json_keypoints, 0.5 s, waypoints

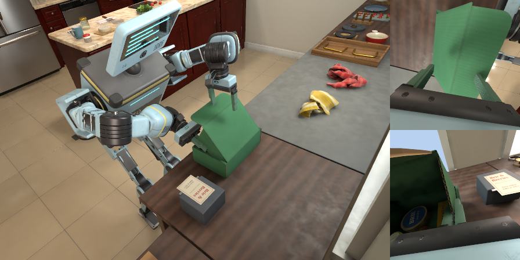R 531 -15 105, 95 -1 -31, -1 -100 0, 3. L 524 121 231, 11 0 -99, -99 1 -11, 96. Base. Camera 1038 -546 803, -56 53 -64, 75 66 -10
{"right": {"points": [417.5, -13.8, 142.6, 531.5, -3.3, 105.0, 531.4, -25.9, 105.0]}, "left": {"points": [511.2, 120.8, 350.2, 466.7, 121.1, 224.6, 581.8, 119.9, 237.2]}, "base": [0.0, 0.0, 0.000]}

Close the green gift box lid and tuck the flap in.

{"right": {"points": [418.3, -13.3, 144.6, 532.4, -2.7, 106.9, 532.1, -26.8, 106.9]}, "left": {"points": [551.8, 120.1, 288.9, 495.9, 120.4, 173.3, 587.2, 119.8, 165.5]}, "base": [0.1, 0.2, 0.000]}
